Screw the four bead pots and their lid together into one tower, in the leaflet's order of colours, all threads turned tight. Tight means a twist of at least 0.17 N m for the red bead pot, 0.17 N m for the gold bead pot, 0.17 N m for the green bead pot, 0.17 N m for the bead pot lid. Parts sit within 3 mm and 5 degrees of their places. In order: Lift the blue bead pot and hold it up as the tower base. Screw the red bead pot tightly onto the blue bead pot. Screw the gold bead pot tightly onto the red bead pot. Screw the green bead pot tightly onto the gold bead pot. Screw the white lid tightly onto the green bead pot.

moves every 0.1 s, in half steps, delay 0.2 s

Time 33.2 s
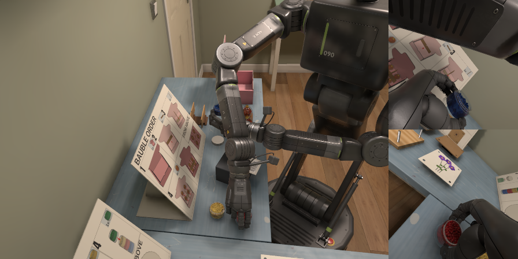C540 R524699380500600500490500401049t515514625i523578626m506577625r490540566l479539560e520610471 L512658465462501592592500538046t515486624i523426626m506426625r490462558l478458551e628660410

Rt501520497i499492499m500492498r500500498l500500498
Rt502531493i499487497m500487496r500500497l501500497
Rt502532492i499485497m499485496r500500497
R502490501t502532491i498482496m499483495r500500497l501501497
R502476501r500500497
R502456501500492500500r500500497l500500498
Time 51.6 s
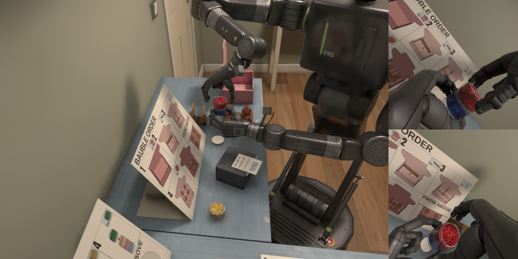C540 R512643467500600501405500530075t515502624i524592625m506592626r490540566l478539560e504579527 L512658466462501592592500538046t514486624i523426626m506426625r490462558l478458551e628660409

R483492396500456500500e500486445
R479520378500446500500
R480540381500440500500
R483552387500436500500
R484560394498434499500
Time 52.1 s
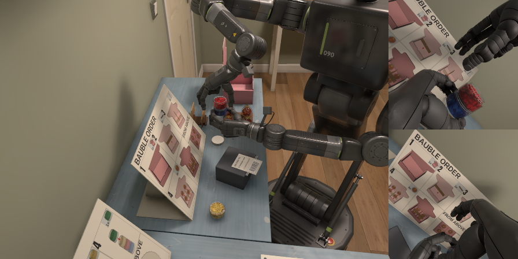C540 R509639445500600501400500498075t515502624i524592625m506592626r490540566l478539560e505572518 L512658465462501592592500538046t514486624i523426626m506426625r490462558l478458551e628660409

R486566398497432501500
R489572401497430501500
R492576405497430501500
R492580408498428499500
R494582409498426499500e508546447
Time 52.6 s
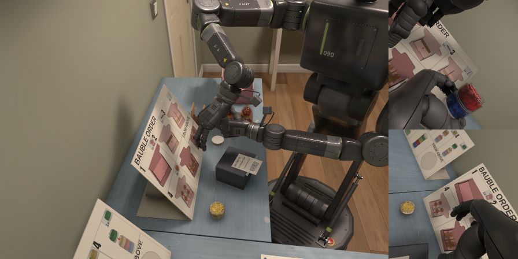C540 R505656419500600502418501443075t515502624i524592625m506592626r490540566l478539560e504581506 L512658466462501592592500538046t514486624i523426626m506426625r490462558l478458551e628660409

R496580414498428499500e513540441
R500572423497436501500
R503564431497444501500
R502556437497450501500
R502546445497458501500
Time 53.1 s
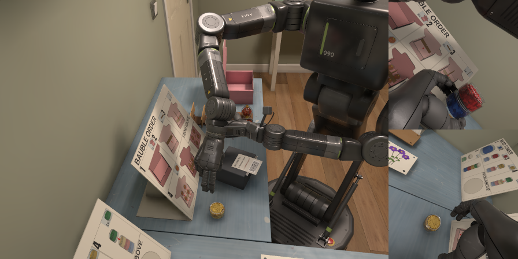C540 R503675397500600502464502407075t515502624i524592625m506592626r490540566l478539560e507592492 L512658465462501592592500538046t514486624i523426626m506426625r490462558l478458551e628660409

R504532463497472501500
R504514484
hold
hold
R504500502t500501500
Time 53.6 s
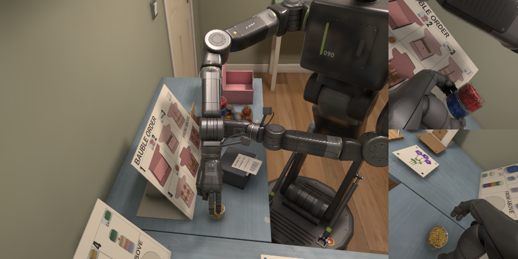C540 R503684387500600501489501401075t515502624i524592625m506592626r490540566l478539560e512602482 L512658465462501592592500538046t514486624i523426626m506426625r490462558l478458551e628660409

R503510499t500505500i500495500m500495500
R504524497500498500500
R504540497t500501500i500501500m500500499
R504548497498500499500t500508500i500497500m500497499l500500499
R503548499t500501500i500498500m500499500l501500500
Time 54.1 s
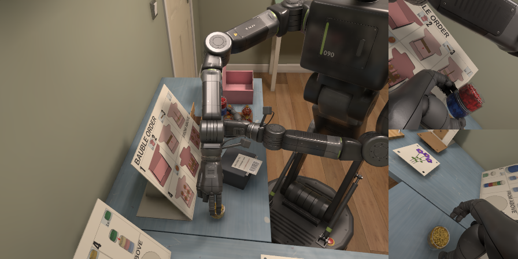C540 R504687387500600501490500401067t515506624i524588625m506588626r490540566l478539560e512604481 L512658465462501592592500538046t514486624i523426626m506426625r490462558l478458551e628660409

R504542500t500506500i500496500m500496500l500500499e514530487
R503530499t500498500i499500500m500500501l500500501
R503520499t500498500i500501500
R502510501i500501500m500501500
R504502502
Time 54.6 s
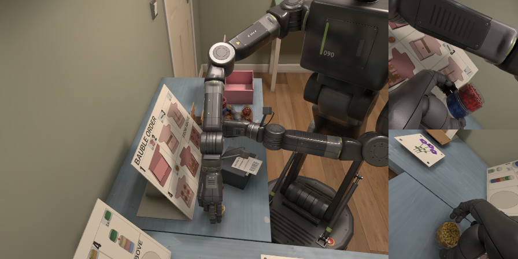C540 R503698387500600500489500401062t515509624i523586626m506586625r490540566l478539560e516612479 L512658465462501592592500538046t514486624i523426626m506426625r490462558l478458551e628660409

hold
hold
Rt500503500i500498500m500497500
Rt500505500i500496500m500495500
Rt500505500i500496500m500495500
Rt500505500i500495500m500495500
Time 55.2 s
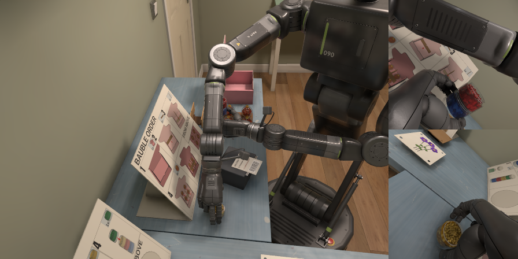C540 R504699387500600500489500401062t515509624i524586626m506585625r490540566l478539560e516614479 L512658465462501592592500538046t514486624i523426626m506426625r490462558l478458551e628660409

Rt500504500i500495500m500495500
Rt500504500i500495500m500495500
Rt500504500i500495500m500495500
Rt500499500i500495500m500495500
Rt500506499i500497499m500497499l501500499
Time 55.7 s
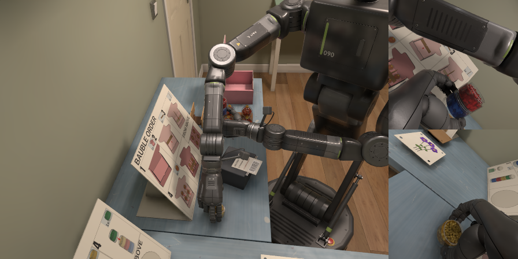C540 R503699387500600500489500401049t515515624i524579626m506577625r490540566l478539560e516614479 L512658465462501592592500538046t514486624i523426626m506426625r490462558l478458551e628660409

Rt501519497i499493499m500493498r500500498l501500497
Rt503532493i499488498m500489496r500500497
Rt503532492i499486498m500487496r500500497l501500497
R503494499t503532491i498483496m500484495r500500497l501500497
R503482499r500500497
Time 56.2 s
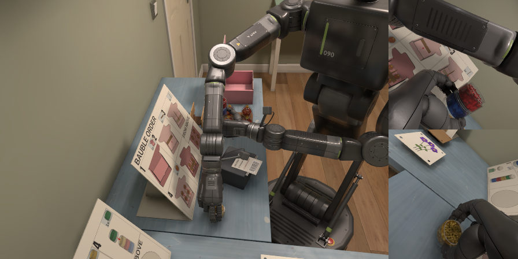C540 R503699387500600500489500401045t515517624i524577625m506576625r490540563l479539557e516614479 L512658465462501592592500538046t514486624i523426626m506426625r490462558l478458551e628660409

R504466500500496500500m499483495r500500497l500500498
R504442505500482500500i498483497r500500497l500500498
R503420511500466500500
R504404527500444500500m500484495r500501498l500501498
R511404544500426500500e478484538
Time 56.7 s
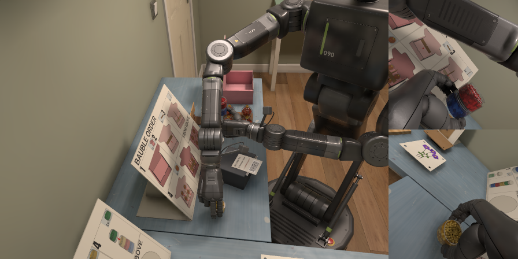C540 R504691387500600500497500400044t515517624i524577625m505576625r491540559l479539554e514611480 L512658465462501592592500538046t514486624i523426626m506426625r490462558l478458551e628660409

R514404559500418500500
R516406567501418498500r499501499l500501499
R518412573501418498500
R521418575501418498500e490470515
R524422578501416498500t502532491r500501499l500501499
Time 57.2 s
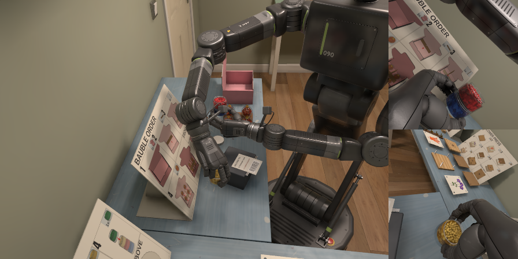C540 R505668400500600499557500418044t515517624i524577625m506576625r490541557l479541552e508606491 L512658466462501592592500538046t514486624i523426626m506426625r490462558l478458551e628660409

R523426580503416499500
R525432581502414501500
R526436584502414501500e494468506
R526442584503412499500e497466510
R526448584504412500500
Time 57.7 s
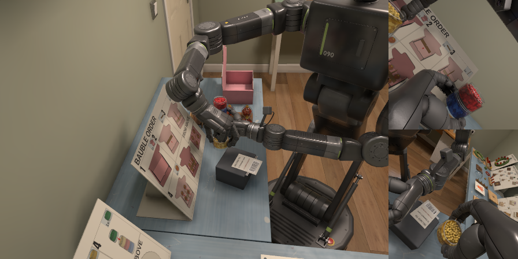C540 R510649420500600498598500479044t515517624i524577625m506576625r490542556l478542551e506599495 L512658465462501592592500538046t514486624i523426626m506426625r490462558l478458551e628660409

R525452586504412500500
R524458587504412502500e496456520
R524464587502408501500e498430526
R524470587502410501500e501416532
R523476589504410500500e506414535
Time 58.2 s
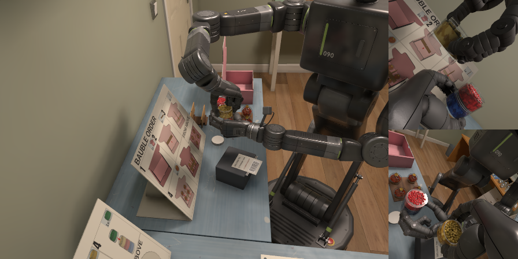C540 R516637442500600499584501554044t515517624i524577625m506576625r490542556l478542551e504590500 L512658465462501592592500538046t514486624i523426626m506426625r490462558l478458551e628660408

R520480590504412500500e510418541
R516488576503428499500e511438535
R511492556502448501500e510452532
R505496532502470501500e508472515
hold
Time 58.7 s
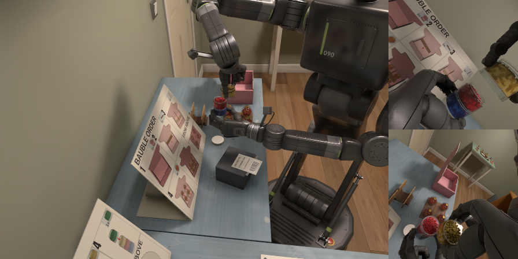C540 R520632463501600499528501596044t515517624i524577625m506576625r490542556l478542551e506570510 L513658466462501592592500538046t514486624i523426626m506426625r490462558l478458551e628660409

hold
hold
R492502502
R480508508
R470514509499500502500
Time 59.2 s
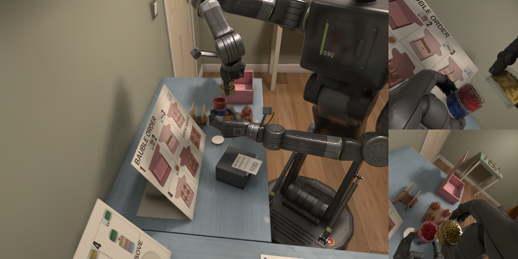C540 R520632465501600500519500598044t515517624i524577625m506576625r490542556l478542551e507567512 L512658465462501592592500538046t514486624i523426626m506426625r490462558l478458551e628660409

R468518508
R479522505
R495524502
R503518499
R504510500499502502500t501531491r500501500
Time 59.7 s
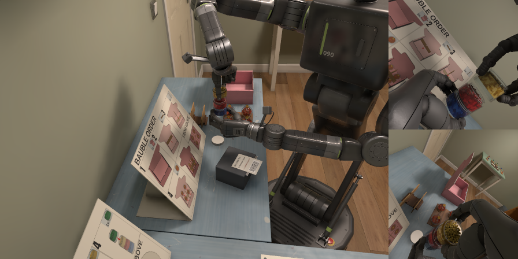C540 R513637467500600499519501598044t515517624i524577625m506576625r490542556l478542551e505570514 L512658466462501592592500538046t514486624i523426626m506426625r490462558l478458551e628660409

R504502500500512500500
R504500500500526500500e500500504
R503500499500558500500
R501498498500590500500e497510528
R501500498500608500500
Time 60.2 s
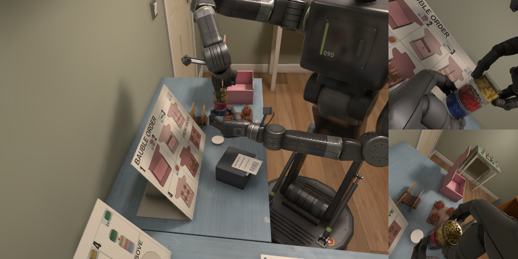C540 R513640467500600499531501595044t513517624i524576625m506576625r490543556l478542551e505572514 L512659465462501592592500538046t514486624i523426626m506426625r490462558l478458551e628660409

R501500498500612500500t504532491e500510556
R500500500498610499500
R500498500498612499500
R500498500498612499500
R500500500500612500500t505532491
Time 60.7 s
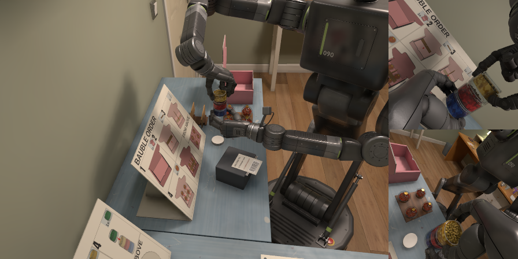C540 R512640466500600500595500531044t513517624i524576625m506576625r490543556l478542551e505574525 L512659465462501592592500538046t514486624i523426626m506426625r490462558l478458551e628660409

R500500500500610500500
R500500500500612500500
R501500503500612500500
R501500503500610500500e544526591
R501500503499602502500
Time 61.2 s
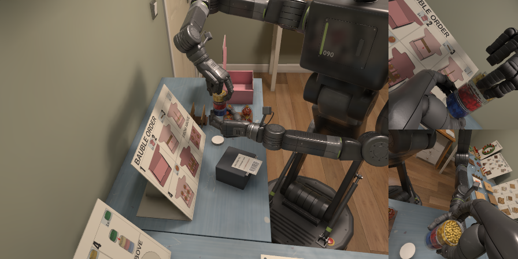C540 R512640466501600501578500437044t514517624i524576625m506576625r490543556l478542551e509581549 L512659465462501592592500538046t514486624i523426626m506426625r490462558l478458551e628660409

R502500501499596502500
R504500502502592501500
R504500502502588501500
R502500501502586501500
R502500501502586501500
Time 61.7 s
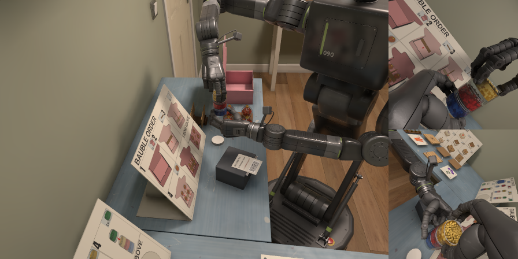C540 R512640467502600500503500400044t515517624i524576625m506576625r490543556l478542551e518587567 L513658466462501592592500538046t514486624i523426626m506426625r490462558l478458551e628660409

R502502501502586501500
R503502499502588501500
R504500500502592501500
R504500500502598501500
R503500499504602500500
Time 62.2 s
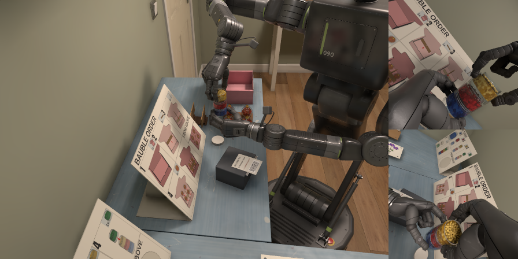C540 R512640467502600498433500426044t514517624i524576625m506575625r490543556l478542551e518587566 L513659466462501592592500538046t514486624i523426626m506426625r490462558l478458551e628660409

R503502499504606500500
R504500500504600500500e462460376
R504500500502586501500
R504498500502564501500
R504500502503544499500e493488453
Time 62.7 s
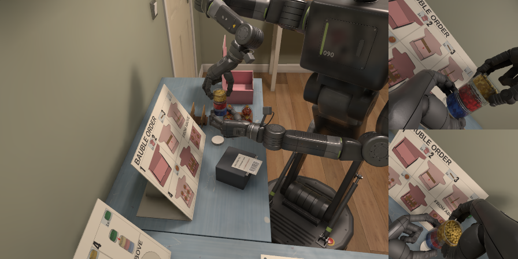C540 R512640467501600498400501503044t514517624i524576625m506575625r490543556l478542551e507577541 L512658465462501592592500538046t514486624i523426626m506426625r490462558l478458551e628660409

R504500502503522499500
hold
hold
Rt505531492m500485496
Rt502515498i499492499m500493499
Rt499500500i500501500m500500501
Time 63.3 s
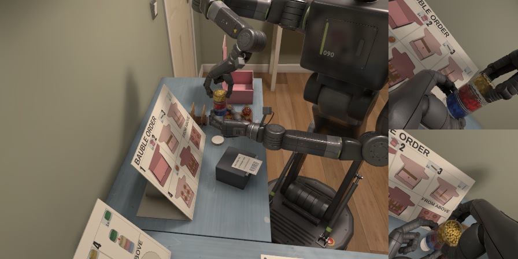C540 R512640468501600498404502530044t514517624i524576625m506575625r490543556l478542551e505574530 L512659466462501592592500538046t514486624i523426626m506426625r490462558l478458551e628660409

Rt499499500m500501500
Rt500499500i500502500m500502500
Rt500499500i500502500m500502500
Rt500498500i500503500m500503500
Rt501492500i500507500m500507500r500498504l500499501
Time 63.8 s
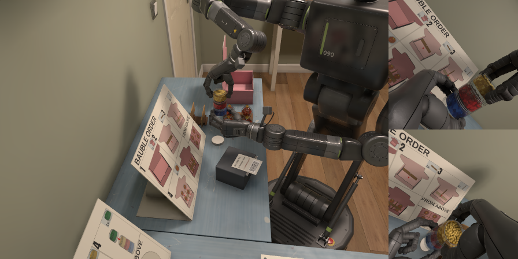C540 R512640468501600498404502530049t514514624i524578625m506577626r490543556l478542551e505574530 L512658465462501592592500538046t514486624i523426626m506426625r490462558l478458551e628660409

Rt501493500i500505500r500499504l501498505
Rt501497500r500497504l500498504
Rt500501500r500499505l501498504
R503496499500486500500r500499505l500499504
R503496499500462500500r500501503
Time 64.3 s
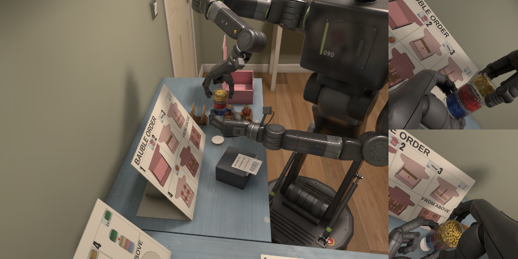C540 R512641468501600498404501529062t515507624i524584625m506584626r490541560l479540555e505574530 L512658465462501592592500538046t514486624i523426626m506426625r490462558l478458551e628660409

R503496499500432500500r500500502l500500503
R503496499499404502500
R503496499499392502500r500500501e539542627
R503496499498388504500
R504496497498392504500
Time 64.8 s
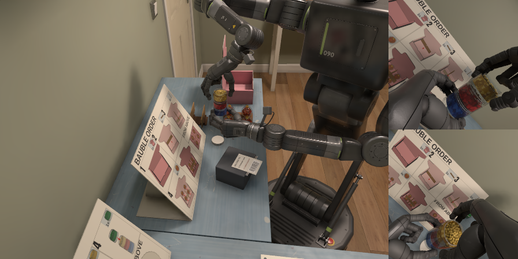C540 R512640467502600499401502487061t515509624i524584625m506585626r490540565l478539559e507578543 L512658465462501592592500538046t514486624i523426626m506426625r490462558l478458551e628660409

R504496497499400502500
R502496496499406502500
R502498496498412499500
R501498498498414499500
R501498498497414501500
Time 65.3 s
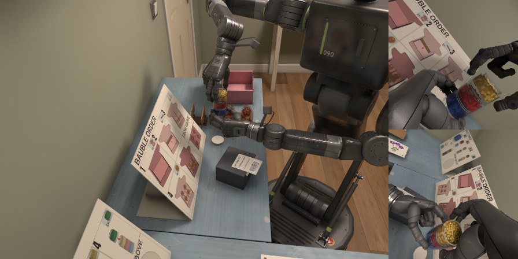C540 R512640467500600501450501413061t515509624i524584625m506585626r490540566l478539560e518588567 L513658466462501592592500538046t514486624i523426626m506426625r490462558l478458551e629660409

R501496498497414501500
R503496499497414501500
R503498499500408500500
R504498497499398502500e462478439
R504498497499390502500
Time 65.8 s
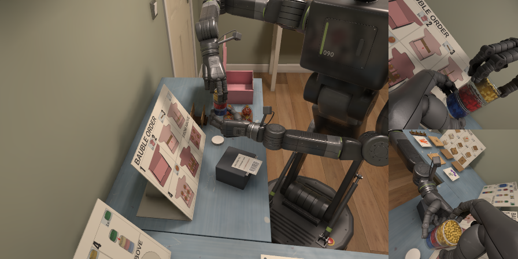C540 R512640467501600499523499403061t515509624i524584625m506585626r490540566l478539560e518588566 L513658466462501592592500538046t514486624i523426626m506426625r490462558l478458551e629660409

R505498498499384502500e457478411
R504498500500382500500
R503498499500380500500e466480398
R503498499500380500500
R504496500499382502500e483476405
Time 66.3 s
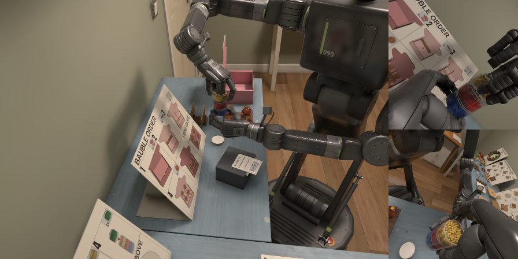C540 R512640467500600499593499462061t515509624i524584625m506585626r490540566l478539560e508583546 L512658465462501592592500538046t514486624i523426626m506426625r490462558l478458551e629660409

R504498502499382502500
R503498504501380503500e495480425
R502498501501384503500
R502496501499394502500e501482451
R502498501499412502500e503480468
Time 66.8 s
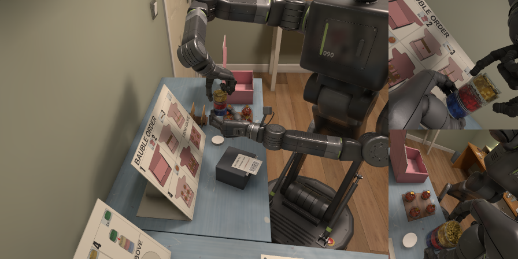C540 R513640467501600499579500561061t515509624i524584625m506585626r490540566l478539560e503579523 L512658465462501592592500538046t514486624i523426626m506426625r490462558l478458551e628660409

R502498501499436502500
R503498499499458502500
hold
hold
R504498500502500501500
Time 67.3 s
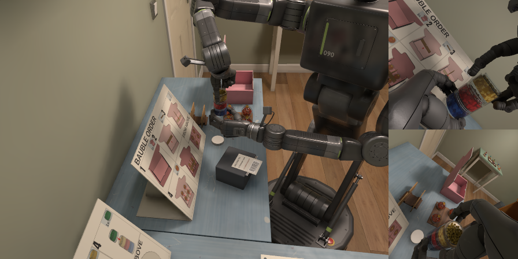C540 R512640467501600499521501598061t515509624i524584625m506585626r490540566l478539560e504575515 L512658465462501592592500538046t514486624i523426626m506426625r490462558l478458551e628660409

R504498500
R504498500500500500500
Rt500504500i500496500m501496500
Rt500505500i500495500m501495500
Ri500495500m500495500
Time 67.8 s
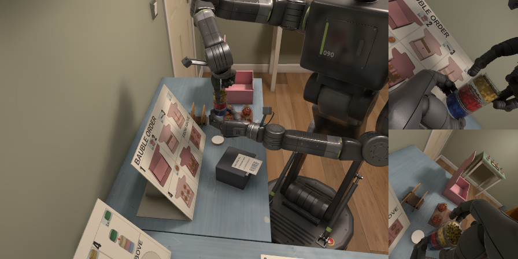C540 R512640467501600499519500598061t515509624i524584625m506585626r490540566l478539560e504575515 L512658465462501592592500538046t514486624i523426626m506426625r490462558l478458551e628660409

Rt500504500i500495500m500494500
Rt500504500i500495500m500494500
Rt500504500i500495500m500494500
Rt500499500i500498500m500500499
Rt501509499i499496499m500495498l500500499
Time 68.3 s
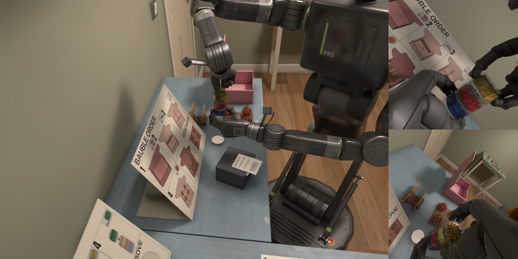C540 R512640467501600499519501598049t515514625i524577626m506577626r490540566l478539560e504575515 L512658465462501592592500538046t514486624i523426626m506426625r490462558l478458551e628660409

Rt501522496i499491498m500490497r500500497l501500498
Rt502533492i498486497m499485496l501500497
R503498499500506500500i499486497m499485496r500500497
R503498499500526500500t503533492i499484497m499483495r500500497l501501497
R503498499500550500500t503532492e500500513
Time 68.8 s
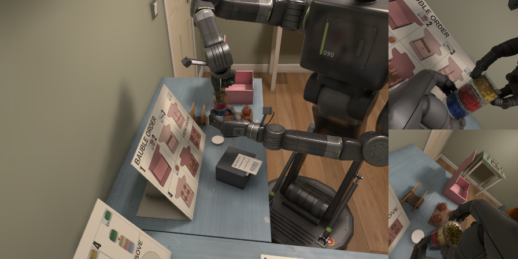C540 R512640467501600499519501598045t515516624i523575625m506576625r490540563l479539557e504575515 L512658465462501592592500538046t514486624i523426626m506426625r490462558l478458551e628660409

R502498501500580500500r500500497l500500498
R504498502500600500500r499500497l500500498
R504498502501608498500e500514552
R503498499501608498500r500501497l500501498
R503498499500610500500e508508574
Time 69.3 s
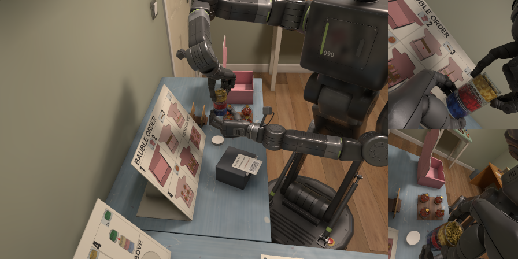C540 R512640467500600499572500569044t514516624i525574625m506576625r490540559l479540554e504577520 L512658465462501592592500538046t514486624i523426626m506426625r490462558l478458551e628660409

R503498499500612500500
R503498499500610500500r499501499l500501499
R503498499500610500500e526512595
R503498499500610500500
R503498499500608500500t504532491i497484496r500502499
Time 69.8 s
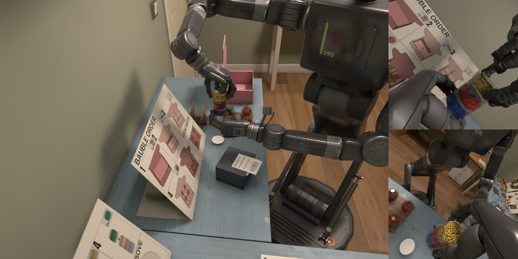C540 R512640467501600500598499479044t514516624i525574625m506576625r490542557l478541552e506580539 L512658465462501592592500538046t515486624i523426626m506426625r490462558l478458551e628660409

R502500501500610500500
R502498501501608503500
R502498501502600501500
R503498499500592500500
R503500499500588500500
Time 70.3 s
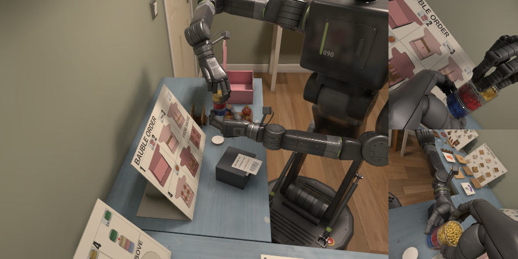C540 R512640467501600500539499408044t516516624i523575625m506576625r490543556l478541551e515586561 L512658466462501592592500538046t515486624i523426626m506426625r490462558l478458551e628660409

R503498499502586501500
R501498498502586501500
R501500498502586501500t501532491
R501500498500588500500
R501498498501592498500e467470451
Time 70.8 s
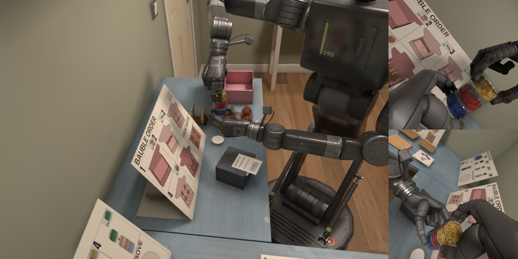C540 R512640467501600499465500406044t516516624i523575625m506576625r490543556l478541551e520589569 L513658466462501592592500538046t515486624i523426626m506426625r490462558l478458551e628660409

R501498498501598498500
R501498498503602499500e451444397
R501500498503608499500
R500498500502604501500
R503498499500594500500e474466396
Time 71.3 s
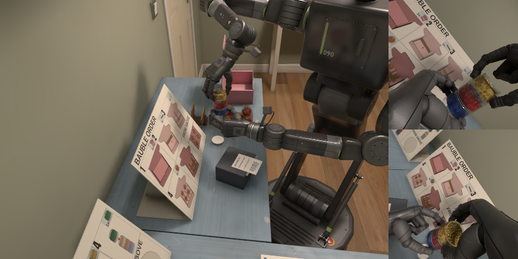C540 R512641467501600499407501463044t514516624i523575625m506576625r490543556l478541551e511581554 L512658466462501592592500538046t515486624i523426626m506426625r490462558l478458551e628660409

R504498502501574498500
R504498502503550499500t508532492i498485497
R504498502502528501500t511532492m500482495
R504498502500512500500
hold
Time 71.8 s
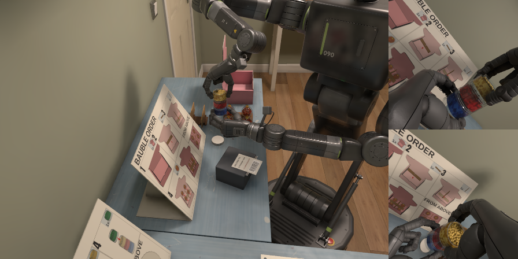C540 R512641467500600499403501526044t508516624i524573625m506576625r490543556l478541551e505574531 L513658466463501593593500537046t514486624i523426626m506426625r490462558l478458551e628660409

Rt512532492
hold
Rt507519497i498492498m499490497
Rt500502500i500499500m500499500
Rt499499500i500501500m500501500
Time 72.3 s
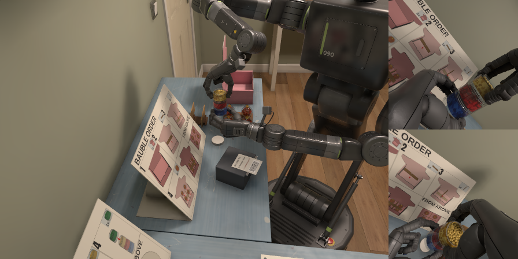C540 R512641467501600499404501528044t511516624i524574625m507576626r490543556l478541551e505574529 L512658466463501593593500537046t514486624i523426626m506426625r490462558l478458551e628660409

Rt500499500i500502500m500501500
Rt500499500i500502500m500502500
Rt500498500i500502500m500503500
Rt502493500i499507500m500507500r500499502l500499502
Rt504490500i499512500m499511500r500498506l500499503
